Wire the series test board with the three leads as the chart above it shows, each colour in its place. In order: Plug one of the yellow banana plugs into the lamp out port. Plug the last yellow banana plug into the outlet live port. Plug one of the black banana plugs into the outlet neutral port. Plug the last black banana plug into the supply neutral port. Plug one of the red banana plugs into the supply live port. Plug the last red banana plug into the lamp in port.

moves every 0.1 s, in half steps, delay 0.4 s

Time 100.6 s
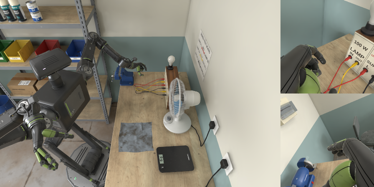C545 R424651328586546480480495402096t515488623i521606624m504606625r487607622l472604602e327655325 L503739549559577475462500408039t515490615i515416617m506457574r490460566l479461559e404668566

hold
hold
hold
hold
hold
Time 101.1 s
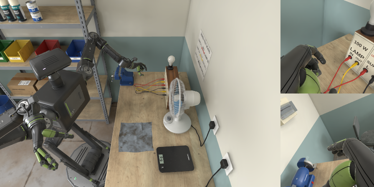C545 R424651328586546480480495402096t515488623i521606624m504606625r487607622l472604602e327655325 L503739550559577475462500408039t515490615i515416617m506457574r490460566l479461559e405668566

hold
hold
hold
hold
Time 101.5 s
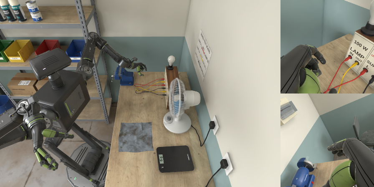C545 R424651328586546480480495402096t515488623i521606624m504606625r487607622l472604602e327655325 L503739550559577475462500408039t515490615i515416617m506457574r490460566l479461559e405668566

hold
hold
hold
hold
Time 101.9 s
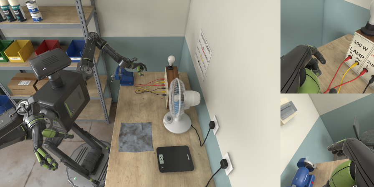C545 R424651328586546480480495402096t515488623i521606624m504606625r487607622l472604602e327655325 L503739550559577475462500408039t515490615i515416617m506457574r490460566l479461559e405668566

done
